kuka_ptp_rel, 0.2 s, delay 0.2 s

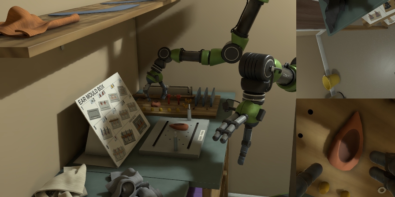R joints 36 15 78 26 -63 137, 535 -503 63, -2 1 -100, -100 -2 2, 61, tips 0 -39 146, 12 39 146, -12 38 146. L joints 25 29 82 0 -105 0, 683 496 234, 66 30 -69, -63 -29 -72, 126, tips 0 75 145, 12 -74 147, -12 -74 147. Torso joints 718. Base. Camera 1176 1286 690, -30 -90 -31, -94 33 -5

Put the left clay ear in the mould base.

R: PTP_REL {A1 -0.15, A2 0.04, A3 0.00, A4 -0.09, A5 0.04, A6 0.17}
R: GRIP(60.3)
